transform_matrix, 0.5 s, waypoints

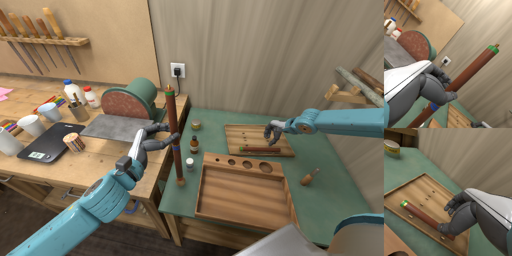R 436 -550 91, 0 14 -99, 91 -41 -5, 36, tips 15 21 125, 21 72 125, 4 72 125. L 435 -97 316, 14 -99 -9, -99 -15 0, 18, tips 16 -29 124, 21 -62 125, 4 -62 125. Base. Head -22 44. Camera 123 -31 633, 67 -27 -69, -38 -93 0
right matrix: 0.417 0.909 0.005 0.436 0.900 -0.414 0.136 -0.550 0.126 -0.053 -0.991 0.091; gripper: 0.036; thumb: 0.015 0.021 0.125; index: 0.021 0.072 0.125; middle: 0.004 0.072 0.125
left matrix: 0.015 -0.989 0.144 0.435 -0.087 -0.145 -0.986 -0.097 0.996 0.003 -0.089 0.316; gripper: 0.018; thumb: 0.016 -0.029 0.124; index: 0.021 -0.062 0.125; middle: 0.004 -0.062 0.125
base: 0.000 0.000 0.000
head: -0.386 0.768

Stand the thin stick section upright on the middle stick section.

right matrix: 0.410 0.912 0.007 0.435 0.902 -0.406 0.146 -0.555 0.136 -0.053 -0.989 0.065; thumb: 0.015 0.020 0.125; index: 0.021 0.073 0.125
left matrix: 0.017 -0.990 0.143 0.434 -0.089 -0.144 -0.986 -0.097 0.996 0.005 -0.090 0.314; gripper: 0.003; thumb: 0.019 -0.067 0.106; index: 0.020 -0.037 0.113; middle: 0.005 -0.048 0.119
